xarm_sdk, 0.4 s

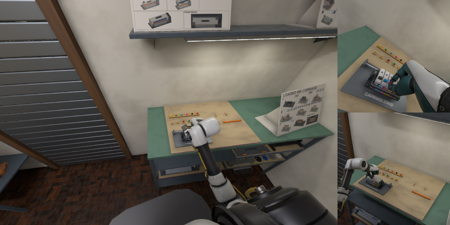R 433 -303 102, 8 0 -100, 96 -25 8, 0, tips 15 36 125, 16 53 126, 7 44 66, -10 42 59, -21 40 54. Base. Camera 75 -29 665, 69 -22 -69, -31 -95 0
arm.set_servo_cartesian([432.6, -303.0, 101.9, 175.3, -1.0, 75.3])
arm.set_gripper_position(0)
arm.move_thumb(15.4, 35.6, 125.5)
arm.move_index(16.4, 52.6, 125.9)
arm.move_middle(6.5, 44.3, 65.8)
arm.move_ring(-9.6, 42.2, 59.2)
arm.move_little(-21.2, 40.4, 53.9)
base.move(0.0, 0.0, 0.0)

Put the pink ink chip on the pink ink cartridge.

arm.set_servo_cartesian([432.7, -303.1, 102.0, 175.2, -1.1, 75.3])
arm.set_gripper_position(140)
arm.move_thumb(15.2, 20.6, 124.7)
arm.move_index(14.4, 70.6, 124.9)
arm.move_middle(6.5, 43.3, 69.8)
arm.move_ring(-9.6, 41.2, 62.2)
arm.move_little(-21.2, 40.4, 55.9)
